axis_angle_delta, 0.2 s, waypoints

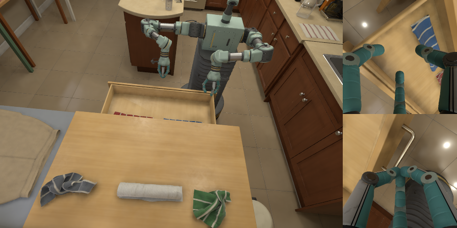R 366 -421 871, 38 0 -93, -93 0 -38, 0, tips 0 -7 146, 7 4 147, -6 5 147. L 519 -71 914, 47 0 -88, 88 0 47, 60, tips 0 38 146, 33 -19 147, -33 -19 147. Base. Camera 1403 -341 1848, -58 1 -82, -8 99 7

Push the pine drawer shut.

right position: -0.8 0.5 -3.3; rotation: -0.03 -1.00 0.00 2.0; thumb: 0.0 0.4 -0.1; index: -0.4 -0.2 -0.3; middle: 0.5 -0.3 -0.2
left position: 0.0 0.0 0.0; rotation: 0.22 0.97 0.12 0.1; gripper: 6.0; thumb: 0.0 0.0 0.0; index: 0.0 0.0 0.0; middle: -0.1 -0.1 0.0
base: 0.0 0.0 0.0
